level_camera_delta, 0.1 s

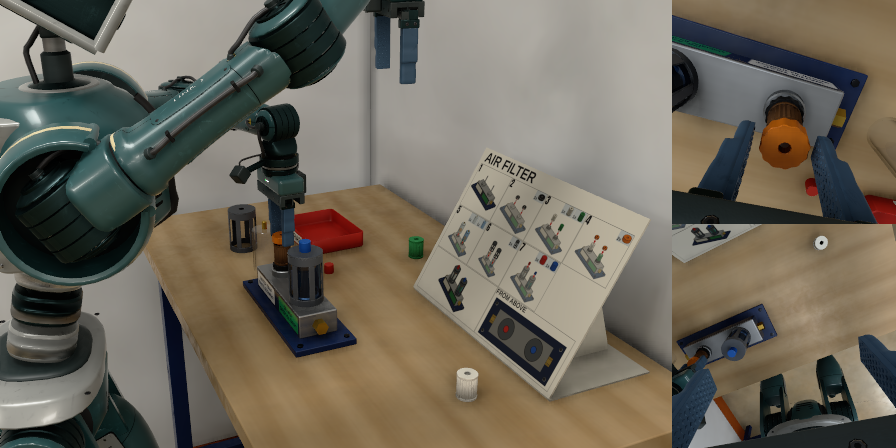R 79 197 1114, 0 100 0, 22 0 -98, 110. L -106 541 1350, 0 100 0, -44 0 90, 45. Base. Camera 674, -1 36 93, 100 1 0

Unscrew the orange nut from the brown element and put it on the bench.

R500500500 L500500500500556499500 B500500500
